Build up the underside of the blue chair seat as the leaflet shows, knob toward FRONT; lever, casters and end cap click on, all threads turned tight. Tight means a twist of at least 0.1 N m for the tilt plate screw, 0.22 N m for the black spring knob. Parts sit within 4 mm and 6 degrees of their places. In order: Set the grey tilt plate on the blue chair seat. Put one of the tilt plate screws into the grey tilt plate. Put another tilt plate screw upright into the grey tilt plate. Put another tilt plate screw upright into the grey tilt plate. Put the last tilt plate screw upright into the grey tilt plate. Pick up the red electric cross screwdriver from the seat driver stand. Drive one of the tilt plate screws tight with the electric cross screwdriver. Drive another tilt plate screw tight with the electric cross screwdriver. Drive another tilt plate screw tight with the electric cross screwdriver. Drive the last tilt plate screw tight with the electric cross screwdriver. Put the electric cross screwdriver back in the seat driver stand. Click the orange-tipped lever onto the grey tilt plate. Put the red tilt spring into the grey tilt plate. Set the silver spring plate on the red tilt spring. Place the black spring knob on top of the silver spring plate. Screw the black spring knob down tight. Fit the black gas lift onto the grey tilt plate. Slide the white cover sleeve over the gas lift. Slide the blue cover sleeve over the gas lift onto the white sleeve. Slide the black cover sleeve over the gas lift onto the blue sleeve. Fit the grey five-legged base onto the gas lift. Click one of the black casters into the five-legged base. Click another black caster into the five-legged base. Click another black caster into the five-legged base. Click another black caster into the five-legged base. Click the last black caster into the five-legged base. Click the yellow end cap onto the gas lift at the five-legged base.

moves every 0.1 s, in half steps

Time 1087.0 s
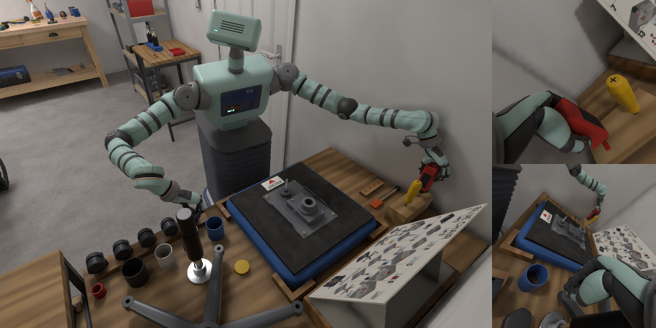C539 R453659387500600500600500507000t510536603i518541605m503542605e384623439 L663662429500600500439500579038t513486604i518436605m504435605e602631503

Lt505455479i499530489m500517494
Lt505456480m500516495
Lt505456479i501531489m501518495
Lt503456479i505531489m502516495
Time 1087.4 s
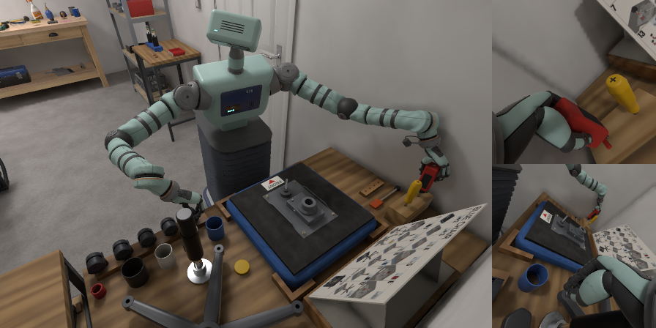C539 R453659387500600500600500507000t510536603i518541605m503542605e384623439 L663662429500600500439500579036t515485605i521437605m503436605e602631503

hold
Lt503457480i493527490
L499492502t504460484i494524492m499515496
L499486502t505463486i497523493m499514496
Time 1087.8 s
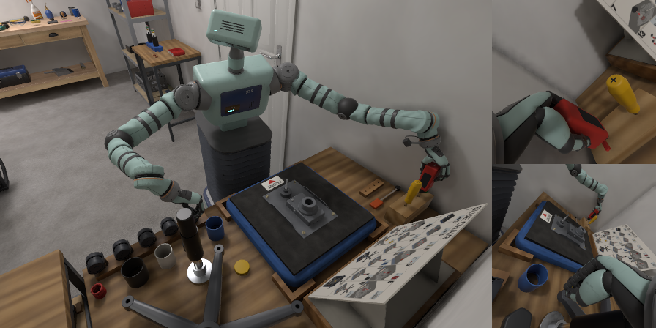C539 R453659387500600500600500507000t510536603i518541605m503542605e384623439 L663662429500600500439500579036t512485605i517437605m503436605e602630503

L499476502499500498500t505465487i501522493m501513496
L497468503t504466488i500522494
L497456503t503467489i500521494m500512497
L497448503t503468489
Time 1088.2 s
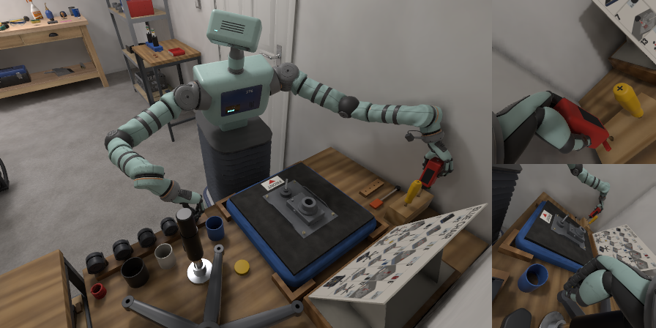C539 R453659387500600500600500507000t510536603i518541605m503542605e383623439 L663655429500600500439500579036t513485605i518437605m503436605e603628502

L497444505i499520494
L495444505t503469490
L487446506
L473452509500502500500t503470490
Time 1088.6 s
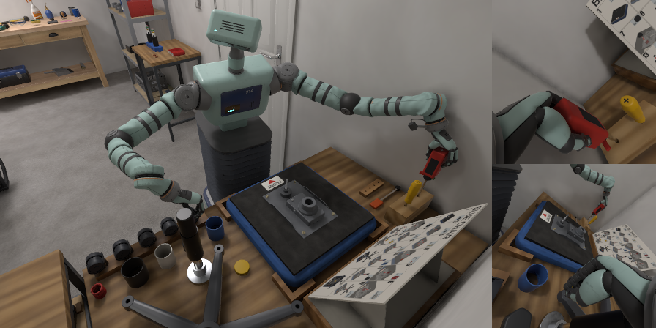C539 R453659387500600500600500507000t510536603i518541605m503542605e384623439 L661644429501600500439500579036t513485605i517437605m503436605e603624501

L450460515501504502500
L427470522503506503500m501511497
L409478524503508503500
L399482525503508505500e492548515
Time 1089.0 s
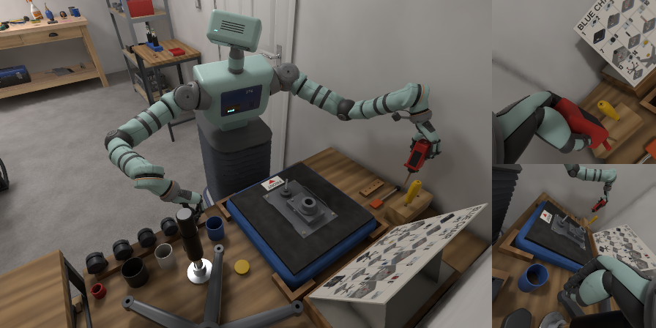C539 R453659387500600500600500507000t510536603i518541605m503542605e384623439 L644639433499600501443499582036t514485604i517437605m503436605e603633505

L394484520503508505500t501470491e488538508
L392484515503508505500
L393482510503510505500
L392482506505510505500
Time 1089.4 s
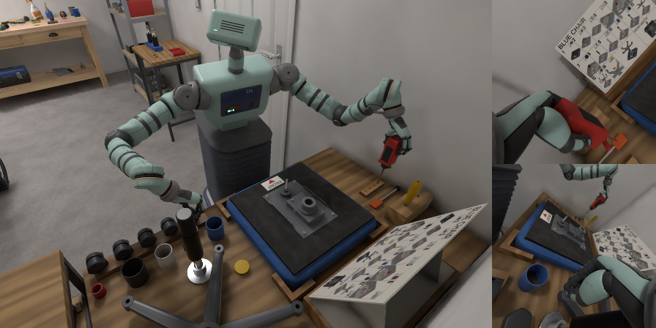C539 R453659387500600500600500507000t510536603i518541605m503542605e384623439 L624636436498600503447496585036t513485605i517437605m503436605e600641506

L392482500503508505500e498498494
L392484498501508504500e519476509
L393486502501508504500e523466510
L392488506501508504500
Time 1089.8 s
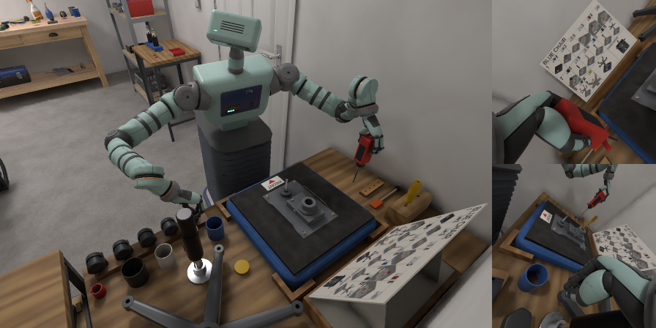C539 R453659387500600500600500507000t510536603i518541605m503542605e384623439 L600634435497600504452495588036t513486605i517437605m503436605e603637508

L392490506501508504500e508468492
L393494510501508502500e508462490
L393498518501508502500
L393502525499506502500
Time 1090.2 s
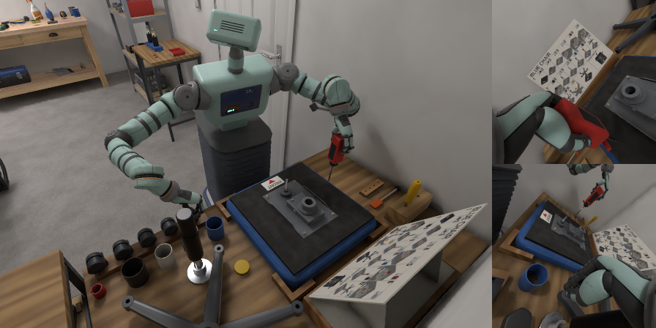C539 R453659387500600500600500507000t510536603i518541605m503542605e384623439 L576633437497600504458495591036t513486605i517437605m503436605e604629506

L396504530498506501500
L400508537498506499500e491480473
L405516546496506499500e489484474
L413522553496504499500t501470490i500519495e489478476
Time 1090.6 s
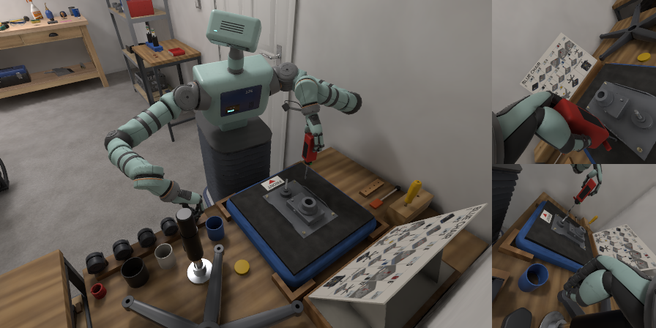C539 R453659387500600500600500507000t510536603i518541605m503542605e384624439 L554636444499600501462498592036t513486605i517437605m503436605e603623501

L436518546498504499500e493472481
L459510534e497472488
L480504518500500500500e498484494
L495498505500500500500e498498499
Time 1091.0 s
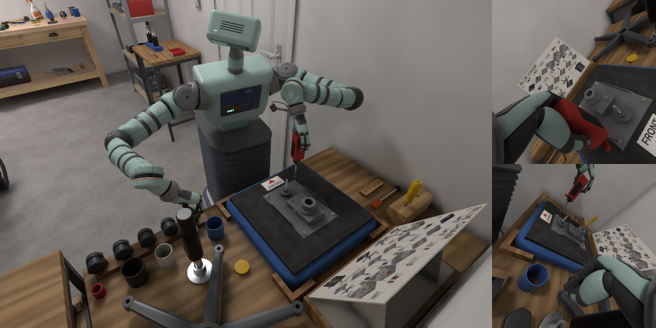C539 R453659387500600500600500507000t510536603i518541605m503542605e384623439 L544640451500600500463500593036t512485604i517437605m503436605e602617498

Le500506500
hold
L501496504
L499502502
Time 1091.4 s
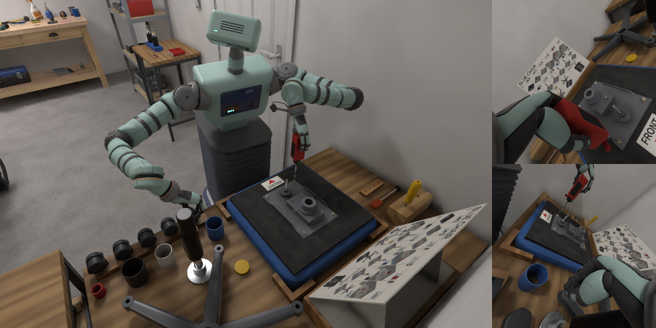C539 R453659387500600500600500507000t510536603i518541605m503542605e384624439 L544640451500600500463500593036t512485604i517437605m503436605e603617498

L496510501
L498510501
L500506500
L501504502
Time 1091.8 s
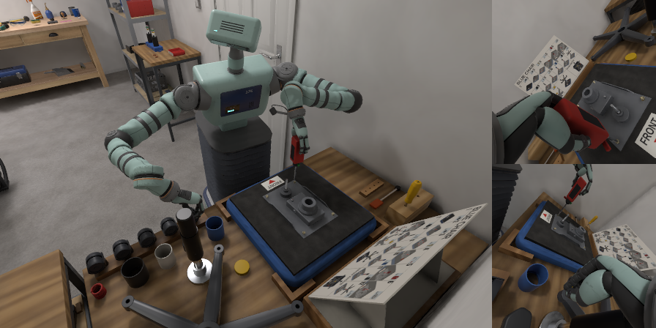C539 R453659387500600500600500507000t510536603i518541605m503542605e384624439 L544643450500600500463500593036t512485604i517437605m503436605e602620498

L499504504
L499502504
hold
L501502502
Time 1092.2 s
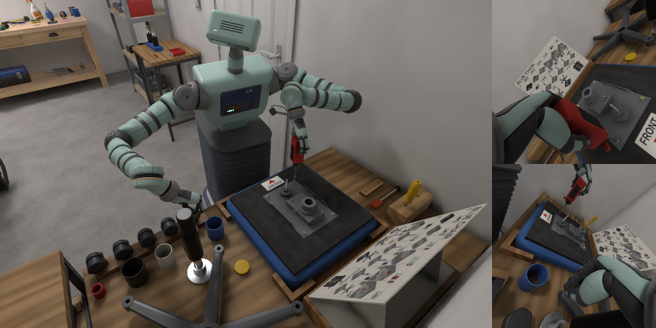C539 R453659387500600500600500507000t510536603i518541605m503542605e384624439 L544644450500600500463500593036t512485604i517437605m503436605e602620498

hold
hold
Lt505458482i500527491m500516495
L501504504t505455479i500529489m501517494
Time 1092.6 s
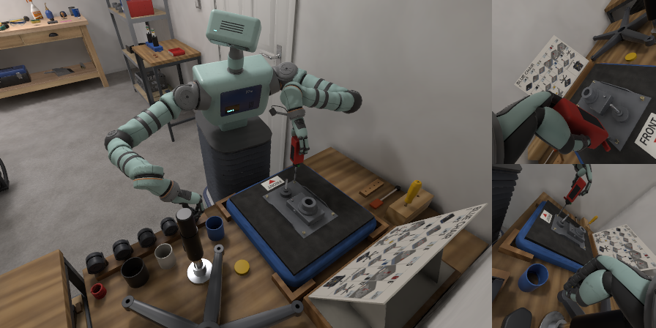C539 R453659387500600500600500507000t510536603i518541605m503542605e384624439 L544644450500600500463500593036t512485604i517437605m503436605e602621498

Lt506453477i500532487m501520493
L501504502
L501506502
hold
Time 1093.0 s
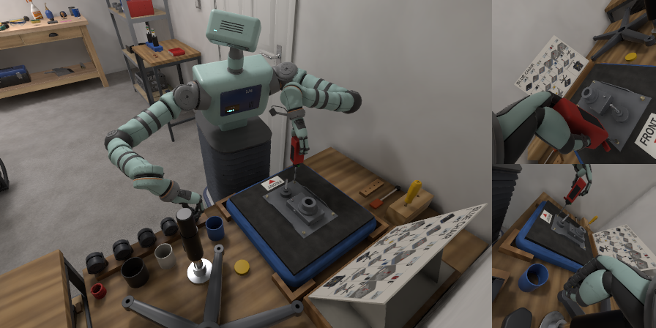C539 R453659387500600500600500507000t510536603i518541605m503542605e384624439 L544644450500600500463500593036t512485604i517438605m504437605e602621498

L501506504
hold
L501506504
hold
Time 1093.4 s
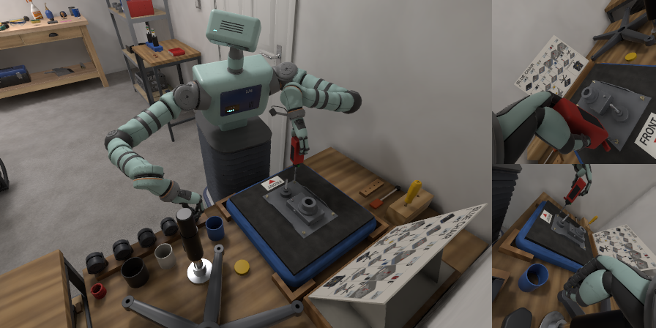C539 R453659387500600500600500507000t510536603i518541605m503542605e384624438 L544644450500600500463500593036t512485604i517438605m504437605e602621499

hold
L501506502
hold
L501506504
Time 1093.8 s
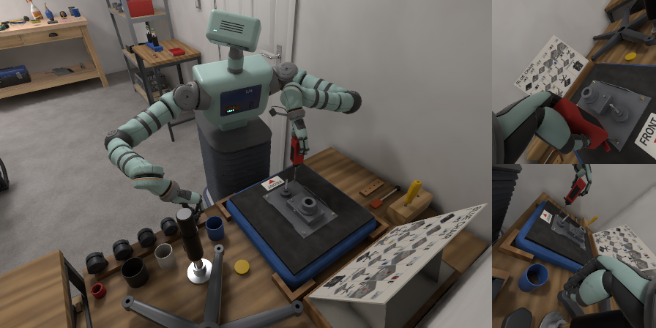C539 R453659387500600500600500507000t510536603i518541605m503542605e384624438 L544644450500600500463500593036t512485604i517438605m504437605e602621498

hold
L501506504
hold
hold
